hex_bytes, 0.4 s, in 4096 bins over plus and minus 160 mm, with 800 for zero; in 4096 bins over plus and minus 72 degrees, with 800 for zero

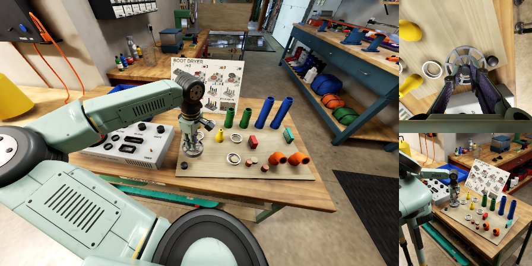R -29 430 358, 0 100 0, -47 0 -88, 20. Base. Camera 518, 0 72 69, 100 0 0

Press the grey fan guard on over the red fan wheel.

43998E65F7FB808683E60800800800
